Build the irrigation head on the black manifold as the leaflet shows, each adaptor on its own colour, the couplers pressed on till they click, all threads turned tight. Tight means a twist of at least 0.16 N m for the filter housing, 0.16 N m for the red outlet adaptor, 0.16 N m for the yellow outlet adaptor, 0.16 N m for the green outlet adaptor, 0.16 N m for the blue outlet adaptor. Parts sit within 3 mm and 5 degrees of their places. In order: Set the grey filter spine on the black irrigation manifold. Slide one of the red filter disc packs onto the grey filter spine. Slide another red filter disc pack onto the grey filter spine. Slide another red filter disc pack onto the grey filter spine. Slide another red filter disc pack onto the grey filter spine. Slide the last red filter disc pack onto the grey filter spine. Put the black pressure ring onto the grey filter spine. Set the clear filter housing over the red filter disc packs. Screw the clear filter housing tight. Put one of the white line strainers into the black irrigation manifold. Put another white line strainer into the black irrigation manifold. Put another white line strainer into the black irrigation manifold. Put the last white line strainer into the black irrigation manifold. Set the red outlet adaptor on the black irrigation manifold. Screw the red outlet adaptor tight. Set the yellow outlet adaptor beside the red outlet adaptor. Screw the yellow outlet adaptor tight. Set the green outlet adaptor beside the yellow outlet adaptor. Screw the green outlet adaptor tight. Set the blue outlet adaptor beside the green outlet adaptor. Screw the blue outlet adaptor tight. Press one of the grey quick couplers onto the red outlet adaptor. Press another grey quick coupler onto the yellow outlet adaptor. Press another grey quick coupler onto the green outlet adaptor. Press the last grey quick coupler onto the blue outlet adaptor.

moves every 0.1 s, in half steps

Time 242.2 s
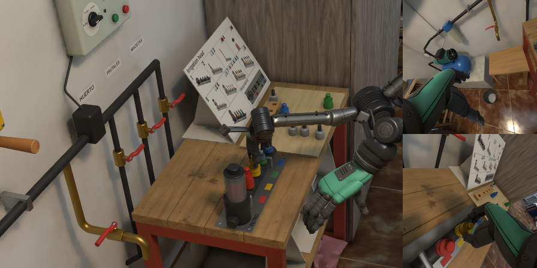C532 R510778645500600500497500600021t515528624i524565626m506563624r490543556l478541551e592740643 L544720512500600500599500515096t515512623i521394624m504394625r487393622l472396602e630690459

R496498499498488499500t500499500i500501500m500501500
R496498499500476500500t500499500m500501500
R497498501500442500500t500498500i501501500m500502500
R497498501498406499500t500498500i500502500m500502500e553534580
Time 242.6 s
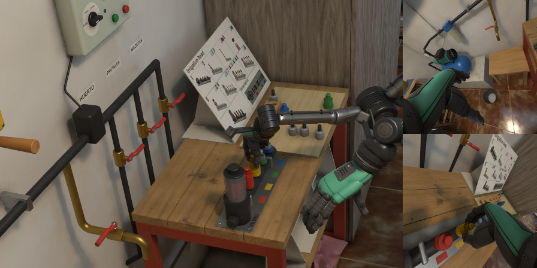C532 R510778645501600499468501595026t515526625i524567626m506566625r490543556l478541551e596743646 L544721512500600500599500515096t515512623i521394624m504394625r487393622l472396602e630690459

R499498502498386499500t500496500i500504500m500503500
R502500501498382499500m500503500e556514602
R502500501498382499500
R500500500500382500500r500497503l501498502
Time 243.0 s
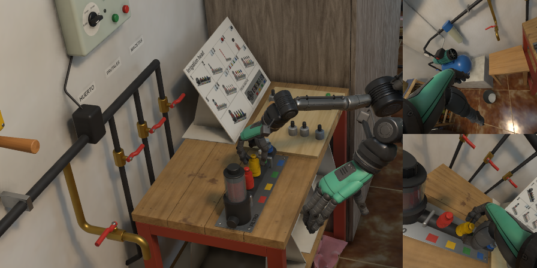C532 R509778646504600499408504539033t515522624i524571626m506569625r490543556l478541551e606746666 L544720512500600500599500515096t515512623i521394624m504394625r487393622l472396602e630690459

R497498501500382500500t500501500r500498506l501498505
R499498502500384500500r500499505l500499504
R499498504499384502500i499499500m501501501r500500503l500500503
R499498504499384504500r500501504l500501503
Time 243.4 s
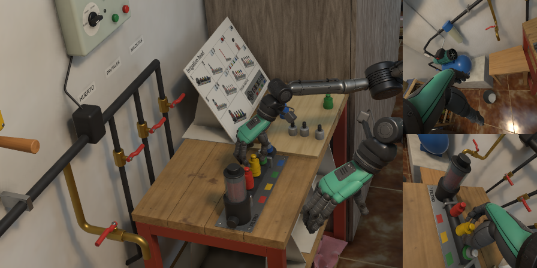C532 R509779646504600503409505458032t515523624i524571626m506570625r490540561l478539556e608740679 L544720512500600500599500515096t515512623i521394624m504394625r487393622l472396602e630690459

R499498504497384503500
R499498502497384503500l500500502
R498500499497382503500r500500502l500500502
R498500499497390503500
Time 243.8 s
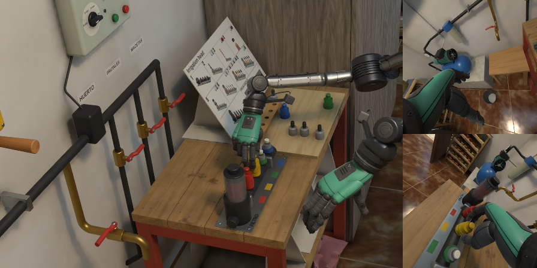C532 R509779646500600502470501405032t515523624i523570626m507570626r490541565l478540559e597732678 L544720512500600500599500515096t515512623i521394624m504394625r487393622l472396602e630690459

R499498497497428501500r500499501l501500501
R501496498498470499500
hold
Rl500499500
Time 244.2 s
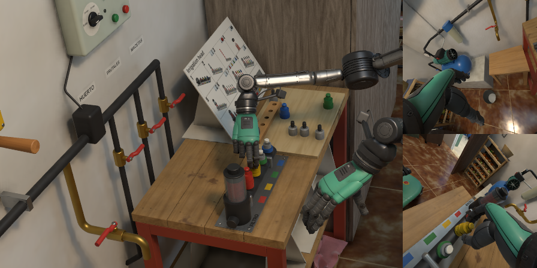C532 R509778646500600500492500400032t515523624i523570626m507570626r490540566l479540559e589726672 L544720512500600500599500515096t515512623i521394624m504394625r487393622l472396602e630690459

hold
hold
R500500500500504500500t500505500i500493500m500494500
R502500501500508500500
R501500503500514500500t500505500i500493500m500494500
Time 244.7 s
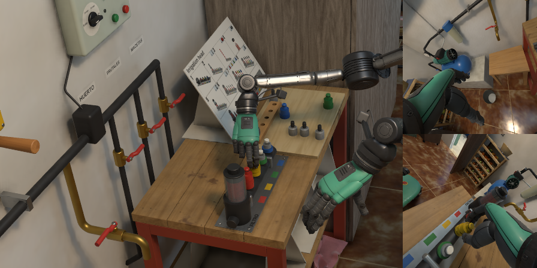C532 R509778646500600500490500401025t515526625i524567626m507566626r490540566l479539559e590727673 L544721512500600500599500515096t515512623i521394624m504394625r487393622l472396602e630690459

R501498503500524500500t500501500i500496499m500498499
R501500503498558499500t501509498i499493498m499495498r500500499l500500499
R501500503498594499500t502517495i499490496m499491496r500500497l501500497
R501500503498614499500t503523493i498487496m499489496
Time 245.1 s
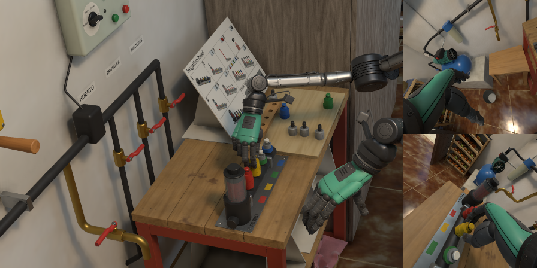C532 R509779646501600501453501412022t514528624i524565626m506565625r490540565l479539558e599733679 L543721512500600500599500515096t515512623i521394624m504394625r487393622l472396602e630690459

R502498501496618499500t503521493r500500497l501501497
R503498499496616501500t504521493i497486496r500500497l501501497
R503498499497616501500m500490496e535540478
R501498498500618500500r500500497l500500498
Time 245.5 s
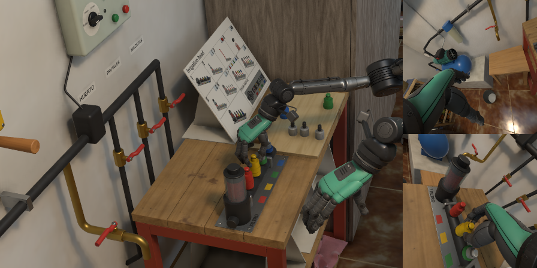C532 R509779646501600500403501475021t514529624i524565626m506564625r490540561l479540555e610741681 L544720512500600500599500515096t515512623i521394624m504394625r487393622l472396602e630690459

R501498498498620499500
R501498498498620499500r500501497l500500498
R501498498500618500500
R499498497501618498500
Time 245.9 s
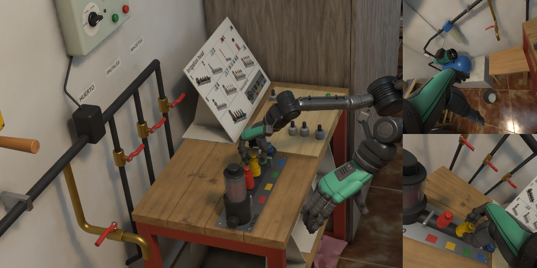C532 R510779646500600499417501556021t515528624i524565626m506564625r490541558l479540552e607747665 L544720512500600500599500515096t515512623i521394624m504394625r487393622l472396602e630690459

R499498497501620498500r499501499l500501499
R499498496499620497500e428464403
R499498496499612497500
R501498496501572498500m500492497r500501499l500501499
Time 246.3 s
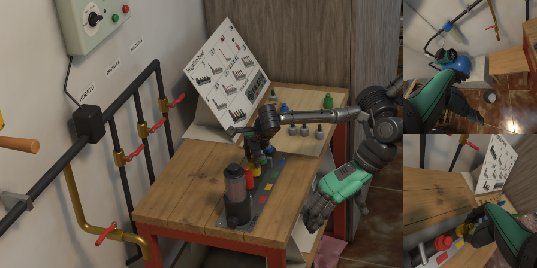C532 R510779646500600499486501599021t514528624i524564626m506563625r490542557l479541552e594742646 L544720512500600500599500515096t515512623i521394624m504394625r487393622l472396602e630690459

R501498496
hold
Rt504520494i498488496m500492497r500501499
Rt503516496i498490497m500494498
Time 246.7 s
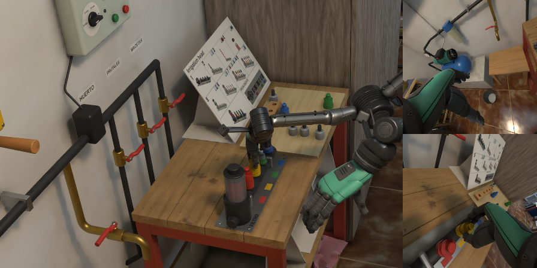C532 R510779645500600500498500600021t514528624i524565626m506564625r490543556l478542551e592739643 L544720512500600500599500515096t515512623i521394624m504394625r487393622l472396602e630690459

R501498498498498499500t501505499i499497499m500498499
R499498497498494499500t500499500i499500500m500501500r500499500
R500500500500488500500t500499500i500501500m500501500
R500500500500476500500t500498500i500501500m500501500
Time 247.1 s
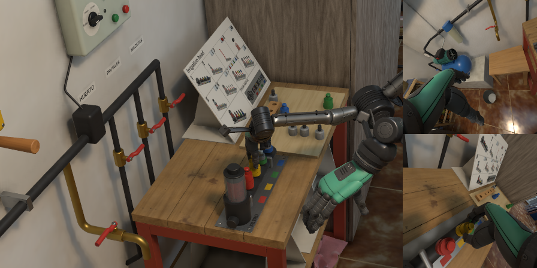C532 R510779645500600500491500600025t514526624i524567626m506566625r490542556l478542551e592740644 L544720512500600500599500515096t515512623i521394624m504394625r487393622l472396602e630690459

R499500502498442499500t500498500i500502500m500502500
R497500501496408499500t500495500i500505500m500504500r500500502l500499501
R499500502498390499500t500497500i500504499m501504500r500499502l500499503e558530590
R501498503498386499500t501499500i500502499m501503500r500499506l500499503
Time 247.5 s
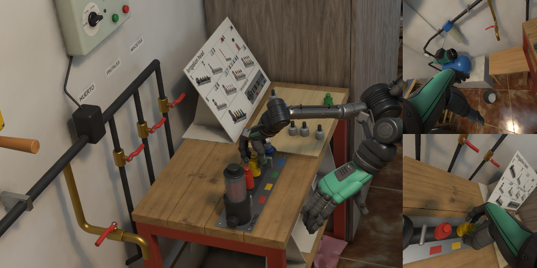C532 R509779645503600498434503575033t514523624i524571626m506570625r490541558l478541553e601746656 L544721512500600500599500515096t515512623i521394624m504394625r487393622l472396602e630690459

R501498503500384500500r500499504l501499506
R499496502500384500500l500500504
R499498502500386500500i500499500r500500502l500500503
R499498502499386502500r500500502l500500502
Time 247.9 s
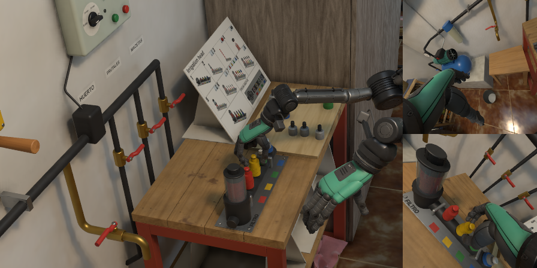C532 R510779645505600501400505502032t515523624i524571625m507571625r490541562l478540557e609745672 L544720512500600500599500515096t515512623i521394624m504394625r487393622l472396602e630690459

R499498504499386502500
R499496504499388504500r500500502
R497498503499388504500r500500502l501500501
R497498503497386503500r500500502
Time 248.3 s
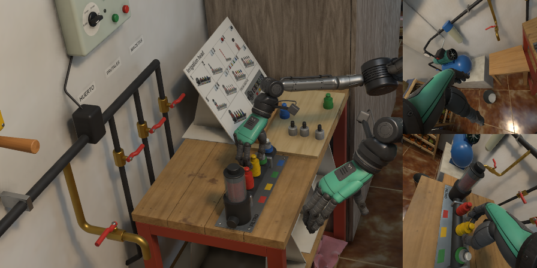C532 R509779646503600503430504429032t515523624i524570625m507571625r490540565l479540559e605737680 L544720512500600500599500515096t515512623i521394624m504394625r487393622l472396602e630690459

R497498501497386503500r500500502l500499501
R499496502495392502500
R501496498495430502500
R501496498497472501500
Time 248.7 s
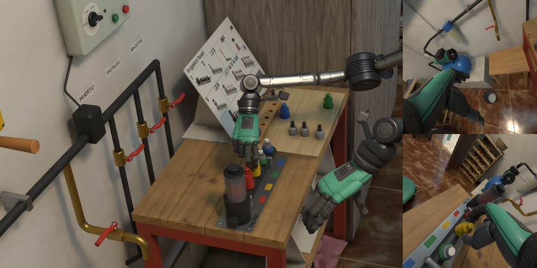C532 R509779646500600500482500402032t515523624i524570625m507571625r490540566l478539560e592728674 L543721512500600500599500515096t515512623i521394624m504394625r487393622l472396602e630690459

R502500501l501500500
hold
hold
hold
R500500500500504500500t500505500i500495500m500494500
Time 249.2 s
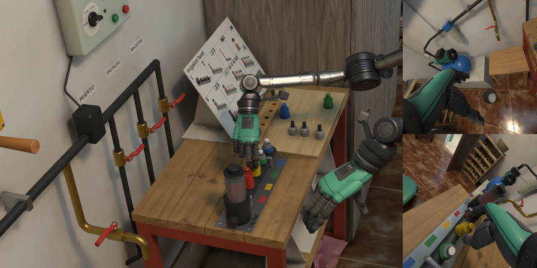C532 R509779646500600500484500401032t515523624i524570625m507571625r490540566l479539560e592728674 L544720512500600500599500515096t515512623i521394624m504394625r487393622l472396602e630690459

R500500500500508500500i500490500m500490500
R499500502498512499500t500505500i500495500m500495500
R499500502498522499500t500501500i499499500m500499500
R501500503500548500500t501512497i498496498m499496497r500500499l500500499
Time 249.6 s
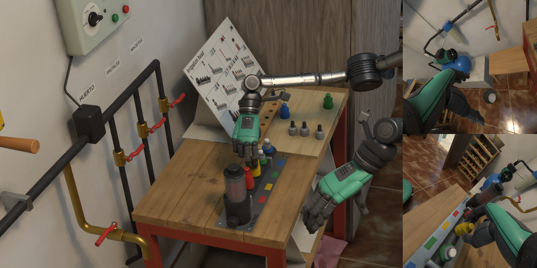C532 R509779646500600500475500403025t515526625i525566626m507566626r490540566l479539560e594730675 L544720512500600500599500515096t515512623i521394624m504394625r487393622l472396602e630690459

R501500503498576499500t502523492i498489496m499489495r500500497l500500497
R502498501498592499500t504529489i498485495m499486494
R500496500498594499500r500500497l501500497
R501496498497594501500i497484495m500487495r500500497l501501497
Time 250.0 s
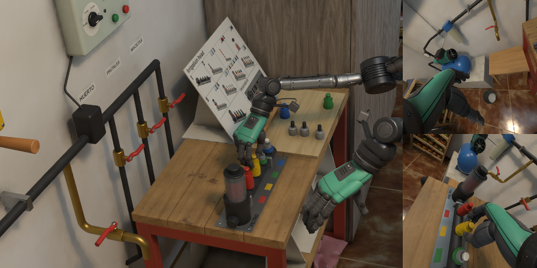C532 R509779646501600501431501428020t514530624i524566625m506564625r490540563l479539557e606737681 L544720512500600500599500515096t515512623i521394624m504394625r487393622l472396602e630690459

R501496498497590501500
R501494498497576501500t504527490r500500497l500500498
R501494498498560499500r500500497l500500498
R501496498498550499500
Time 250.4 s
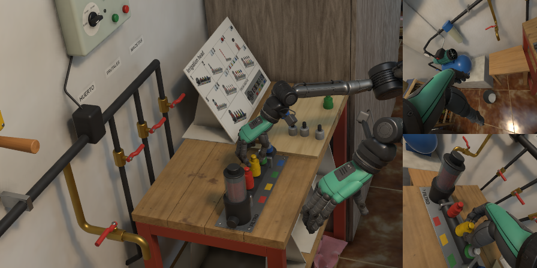C532 R509779646500600500401500483020t514530624i524565625m506564625r491540560l479540554e611742680 L544720512500600500599500515096t515512623i521394624m504394625r487393622l472396602e630690459

R499496497498546499500r499501497l500501498
R499496497500546500500
R499496497501546498500
R499496497501548498500
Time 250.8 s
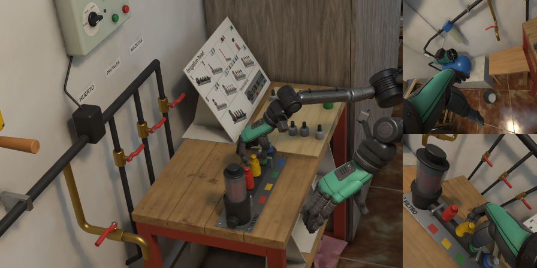C532 R510779646500600500401500516020t514529624i524565625m506563625r490541557l479541552e611745674 L544720512500600500599500515096t515512623i521394624m504394625r487393622l472396602e630690459

R499496497499548497500t506528489r500502499l500501499
R501496498498548499500
R501496498500546500500
R499496497501546498500
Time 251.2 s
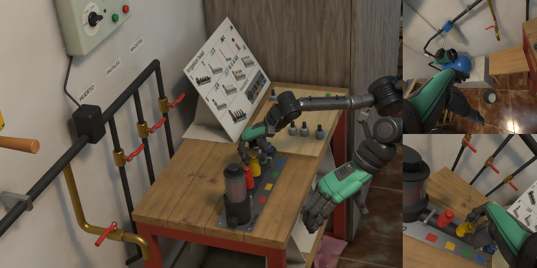C532 R510779646500600500412500548020t511530624i524564625m507564625r490543556l478542551e609747667 L544720512500600500599500515096t515512623i521394624m504394625r487393622l472396602e630690459

R499496497501548498500
R501496498501548498500t511528489m499487494
R500496500500546500500
R500496500498536499500t514528489m498486494
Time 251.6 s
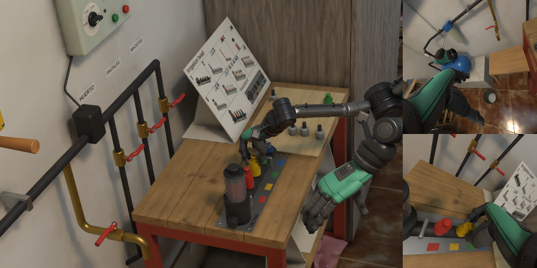C532 R509779646500600500432500573019t508530623i524563625m507565625r490543556l478542551e604747659 L543721512500600500599500515096t515512623i521394624m504394625r487393622l472396602e630690459

R502496501498524499500
R502498501500494500500t516529489
R502498501502486501500
hold
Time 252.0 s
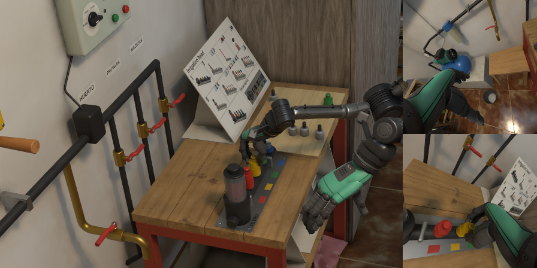C532 R510779646499600500434500575019t510529624i524564625m505564625r490543556l478542551e604747658 L544720512500600500599500515096t515512623i521394624m504394625r487393622l472396602e630690459

R500498500
Rt515529488
R500498500500506500500
R501496498498520499500
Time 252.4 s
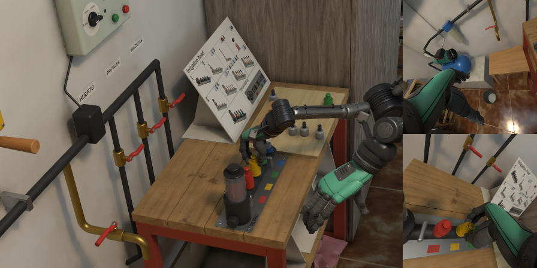C532 R510779646500600500435500576019t510529624i524564625m505564625r490543556l478542551e604747658 L544720512500600500599500515096t515512623i521394624m504394625r487393622l472396602e630690459

R501496498498530499500
R501496498500522500500t516529489
hold
Rt518529489i496485495
hold
Rt513519494i497490497m501492497
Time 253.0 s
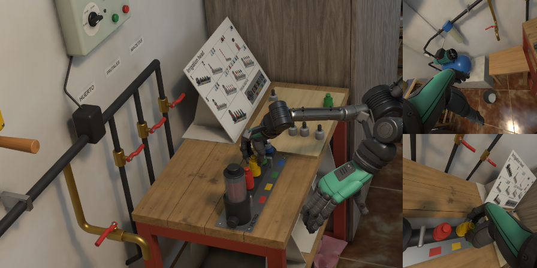C532 R510779646500600500444500583019t510530624i525564625m505564625r490543556l478542551e602747655 L544720512500600500599500515096t515512623i521394624m504394625r487393622l472396602e630690459

R499494497t503504499i499497499m500498499
Rt500499500i500501500m500501500
Rt500499500i500501500
R501490498t501498500i500502500m500501500
R503480499t502498500i500502500m500502500
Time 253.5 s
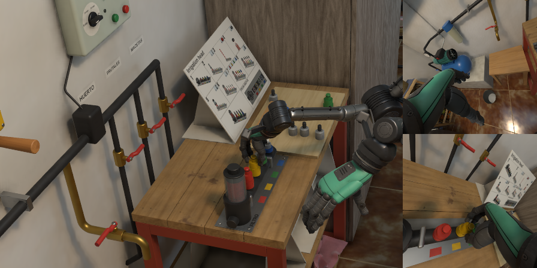C532 R510778645500600500445500584024t508527624i525567626m505566625r490543556l478542551e601747655 L544720512500600500599500515096t515512623i521394624m504394625r487393622l472396602e630690459

R505466504t503493500i500506500m500507500r500499502l500499501
R512450515t504493500i499507499m501509499r500499504l501497503
R524444534501498498500t504495501i499505500m501505500l501498505
R545454560501492498500m501501500r500499506
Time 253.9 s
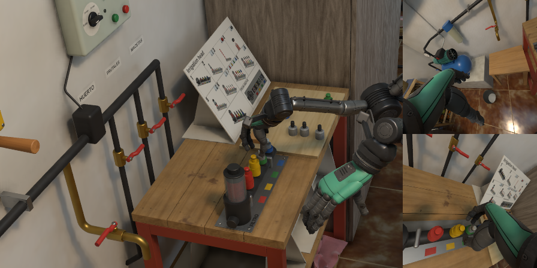C532 R512769648500600500445500583038t513521624i524573625m505574625r490542559l479539554e601746657 L544721512500600500599500515096t515512623i521394624m504394625r487393622l472396602e630690459

R564472584501490498500t502500500l500500502
R573488595500488500500r500499505l500500502e575514581
R574498598500488500500t501500500r500500502
R572502597500488500500r500500502l500500502
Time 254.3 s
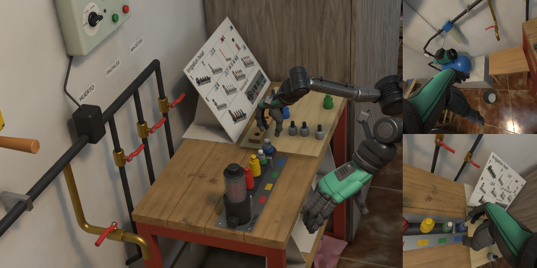C532 R526765667499600500438500579038t514521624i524574626m506573625r490541565l478539557e616749672 L544720512500600500599500515096t515512623i521394624m504394625r487393622l472396602e630690459

R572504597501488498500
R572504597501488498500l500500502
R572504597500490500500
R572504597500490500500
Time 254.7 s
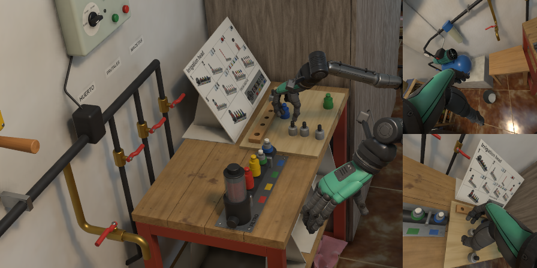C532 R541766687500600500432500573038t515520624i524574626m506573625r490541566l478539559e636748684 L544720512500600500599500515096t515512623i521394624m504394625r487393622l472396602e630690459

R572504597500490500500
R573502595501488498500
R573502595503488499500
R572504597502490501500
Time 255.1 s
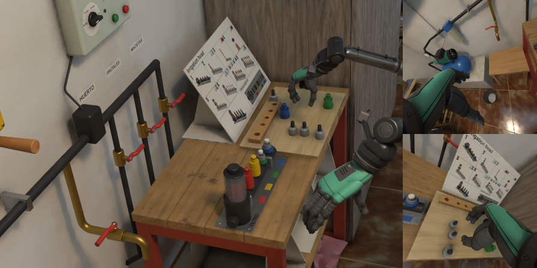C532 R556766706500600500425500567038t515520624i524574626m506573625r490541566l478539559e655744688 L544720512500600500599500515096t515512623i521394624m504394625r487393622l472396602e630690459

R571506599500490500500
R571504599500490500500
R572504597502488501500
R573512595502490501500
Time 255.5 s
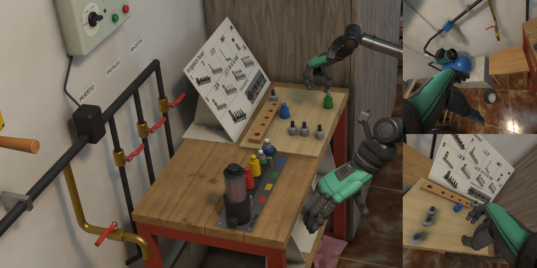C532 R569767724500600499421500561038t515520624i524574626m506573625r490541566l478539559e667741687 L544720512500600500599500515096t515512623i521394624m504394625r487393622l472396602e630690459

R566522589503490499500
R550534568501492498500
R533542545500494500500
R516540520
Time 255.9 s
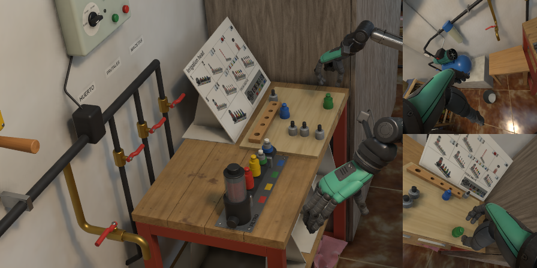C532 R582773741500600499417501555038t515520624i524574626m506573625r490541566l478539559e672740686 L544720512500600500599500515096t515512623i521394624m504394625r487393622l472396602e630690459

R504530506
R498516499
hold
hold
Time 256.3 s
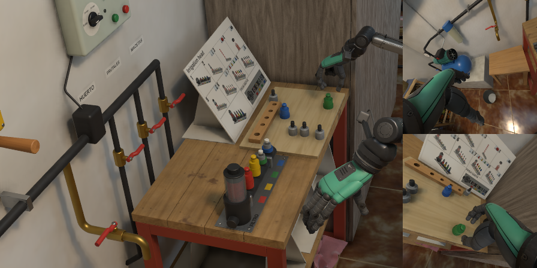C532 R582778742500600500416500555038t515520624i524574626m506573625r490541566l478539559e673741685 L544720512500600500599500515096t515512623i521394624m504394625r487393622l472396602e630690459

R496516501
R490532503
R492546504
R495548502e497504497
